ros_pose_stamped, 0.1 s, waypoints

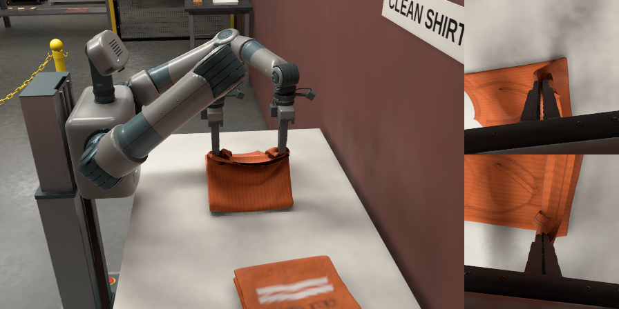R 391 14 993, 0 0 -100, 0 -100 0, 3. L 617 13 992, 0 0 -100, 0 -100 0, 6. Base. Camera 339 -1364 1733, 7 87 -48, 100 -8 -1
right_pose: {position: {x: 0.3914, y: 0.0136, z: 0.9932}, orientation: {x: 1.000, y: 0.000, z: 0.000, w: 0.001}}
right_gripper: {position: 0.0025}
left_pose: {position: {x: 0.6166, y: 0.0132, z: 0.9921}, orientation: {x: -1.000, y: 0.001, z: 0.000, w: 0.002}}
left_gripper: {position: 0.0060}
base: {forward: 0.0000, left: 0.0000, turn_left: 0.000}

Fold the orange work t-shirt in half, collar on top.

right_pose: {position: {x: 0.3915, y: 0.0149, z: 0.9932}, orientation: {x: 1.000, y: -0.003, z: -0.001, w: 0.001}}
right_gripper: {position: 0.0016}
left_pose: {position: {x: 0.6169, y: 0.0145, z: 0.9922}, orientation: {x: -1.000, y: -0.002, z: 0.001, w: -0.005}}
left_gripper: {position: 0.0074}
base: {forward: 0.0001, left: 0.0700, turn_left: -0.001}
